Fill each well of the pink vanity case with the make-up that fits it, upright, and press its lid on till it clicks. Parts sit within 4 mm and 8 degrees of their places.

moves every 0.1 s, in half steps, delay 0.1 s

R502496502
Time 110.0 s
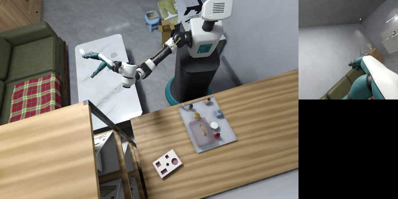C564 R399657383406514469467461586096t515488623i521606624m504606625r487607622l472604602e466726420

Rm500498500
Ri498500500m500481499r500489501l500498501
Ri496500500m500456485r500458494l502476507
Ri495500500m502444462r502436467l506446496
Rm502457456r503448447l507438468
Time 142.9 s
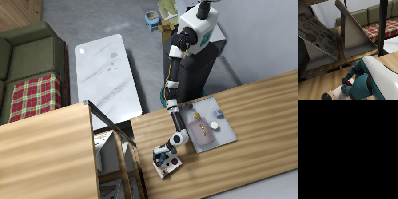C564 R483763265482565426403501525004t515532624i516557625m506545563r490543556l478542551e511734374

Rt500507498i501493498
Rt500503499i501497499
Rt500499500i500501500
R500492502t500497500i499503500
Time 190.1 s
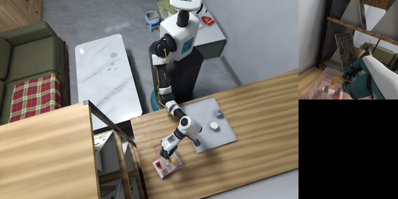C564 R499727273485587454413466464007t515536624i524558625m506557625r490543556l478542551e503738366

hold
R500496502500494500500
R498498500500484500500
R498498500500472500500
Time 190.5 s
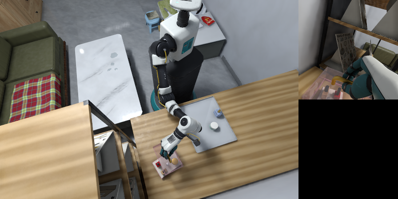C564 R499727273487587453415466461007t515536624i524558625m506557625r490543556l478542551e502739367

R496500499500464500500
R495500497500458500500
R495502497498458500500
R497502497498456500500
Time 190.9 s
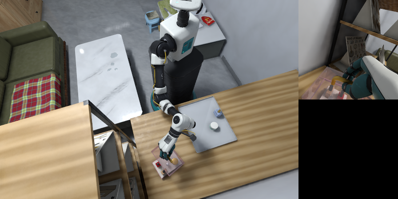C564 R499729271501587451430466438007t515536624i524558625m506557625r490543556l478542551e489741370

R497502497500456500500
R497500497500456500500
R495500497500458498500
R497502497500456498500
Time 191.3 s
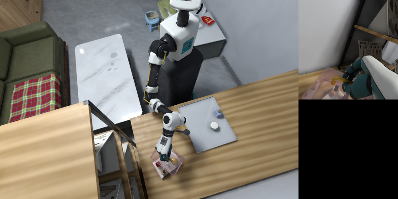C564 R499730270513587453448466422007t515536624i524558625m506557625r490543556l478542551e470739372

R497502495500456500500
R497502495500456500500
R497500497500458500500
R497500497500458498500
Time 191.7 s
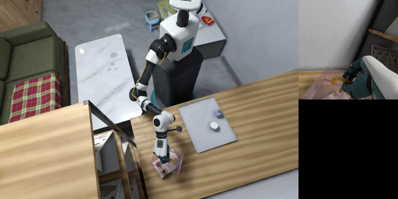C564 R499731269526588459473466410007t515536624i524558625m506557625r490543556l478542551e451727375

R497500495500458498500
R496500493500456500500
R496502493500456500500
R496502491500456500500
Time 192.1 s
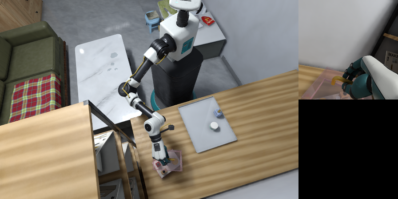C564 R499733268538588470504467406007t515536624i524558625m506557625r490543556l478542551e439712375

R496502491500458498500
R496498491500458498500t503510497
R496500493500458500500
R496502493500458500500
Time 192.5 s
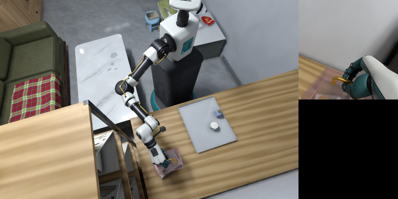C564 R498734266544588481526467409007t516536624i524558625m506557625r490543556l478542551e439707372

R500506494500458500500
R503524497498464500500
R504548501498474500500
R503560503500486500500
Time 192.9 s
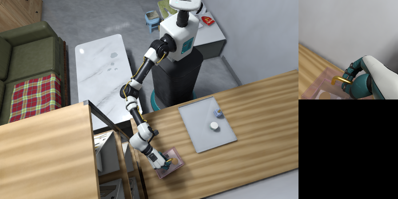C564 R498739265548587491547466418007t516536624i524558625m506557625r490543556l478542551e447713367

R500552502
R499532504
R499512504
hold
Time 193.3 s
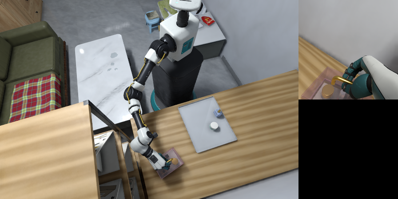C564 R498747265548587493549466419007t516536624i524558625m506557625r490543556l478542551e450716367

hold
R500496502
R498500500500498500500t501510497m500497499
R498506500502496500500
